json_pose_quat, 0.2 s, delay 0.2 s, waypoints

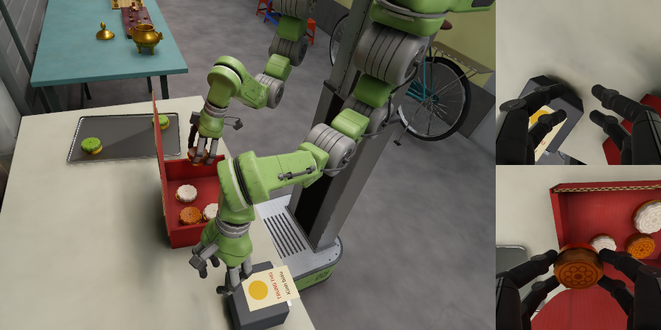R 457 15 127, 29 -6 -96, 17 99 -1, 48, tips 18 -32 147, 18 33 146, -18 31 146, -18 -32 146. L 530 385 138, 16 7 -98, 44 -90 1, 30, tips 18 23 147, 18 -23 147, -18 -23 147, -18 23 146. Base. Camera 638 643 722, -35 -63 -69, -91 40 9
{"right": {"position": [0.457, 0.015, 0.127], "rotation": [0.146, 0.083, 0.986, -0.017], "gripper": 0.048, "thumb": [0.018, -0.032, 0.147], "index": [0.018, 0.033, 0.146], "middle": [-0.018, 0.031, 0.146], "ring": [-0.018, -0.032, 0.146]}, "left": {"position": [0.530, 0.385, 0.138], "rotation": [0.014, -0.970, -0.225, -0.086], "gripper": 0.030, "thumb": [0.018, 0.023, 0.147], "index": [0.018, -0.023, 0.147], "middle": [-0.018, -0.023, 0.147], "ring": [-0.018, 0.023, 0.146]}, "base": [0.000, 0.000, 0.000]}

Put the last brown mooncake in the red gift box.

{"right": {"position": [0.443, 0.071, 0.127], "rotation": [0.124, 0.083, 0.989, -0.012], "gripper": 0.033, "thumb": [0.018, -0.026, 0.146], "index": [0.018, 0.025, 0.145], "middle": [-0.018, 0.024, 0.145], "ring": [-0.018, -0.024, 0.145]}, "left": {"position": [0.530, 0.384, 0.138], "rotation": [0.013, -0.972, -0.218, -0.089], "ring": [-0.018, 0.023, 0.147]}, "base": [0.000, -0.001, 0.000]}
